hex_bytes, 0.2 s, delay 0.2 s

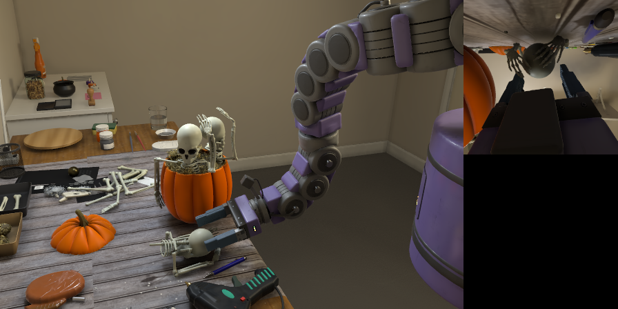R -56 569 879, -92 29 -24, 30 17 -94, 76. Base. Camera 638, 0 39 92, 100 -1 0

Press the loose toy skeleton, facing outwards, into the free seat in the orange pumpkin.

82B800844800800800310800800800
